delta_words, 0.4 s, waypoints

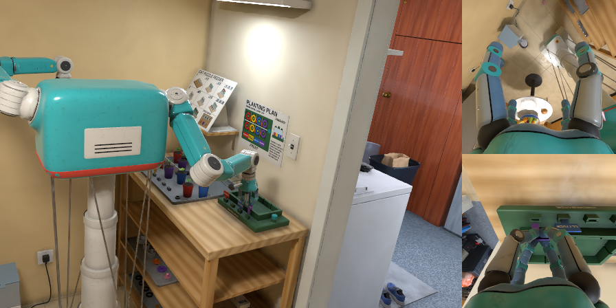R 169 777 1637, 12 99 6, 19 -8 98, 2, tips 0 -7 123, 8 0 123, 0 8 123, -9 0 123. L -672 507 1762, 0 100 0, 85 0 53, 126, tips 0 73 123, 73 0 123, 0 -73 123, -73 0 123. Base. Camera 872, 4 32 95, 99 -12 0

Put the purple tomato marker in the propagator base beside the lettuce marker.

R down 4 near 3 tipnear 1 tipleft 6 close 2t500512493i484498490m500484490r515498491 L right 0 tipaway 0 B500500500
